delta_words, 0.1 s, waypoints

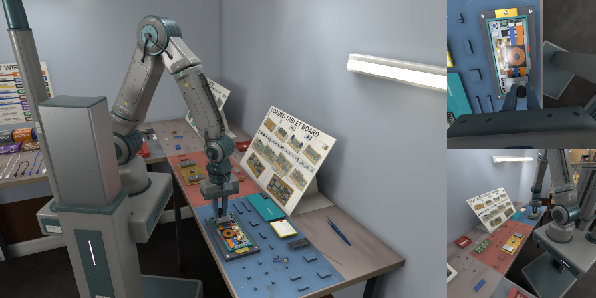R -14 577 789, 0 100 0, -93 0 -36, 17. Base. Camera 636, 0 41 91, 100 0 0

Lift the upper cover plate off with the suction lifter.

R right 5 up 9 away 4 close 17 B501500500
